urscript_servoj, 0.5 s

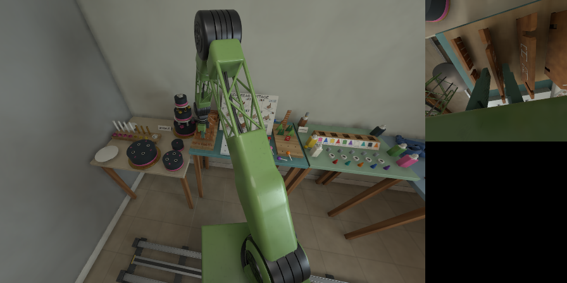R joints -16 45 110 0 25 -62, 789 205 909, 0 0 -100, 98 -22 0, 26. Torso joints 710. Base. Camera 21 189 1633, 70 -5 -71, -7 -100 0
servoj([-0.2738, 0.7822, 1.9175, -0.0001, 0.4433, -1.0754])
rq_move(192)
set_torso([0.710])
set_base([0.000, 0.000, 0.0000])

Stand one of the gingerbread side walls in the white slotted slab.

rq_move(255)
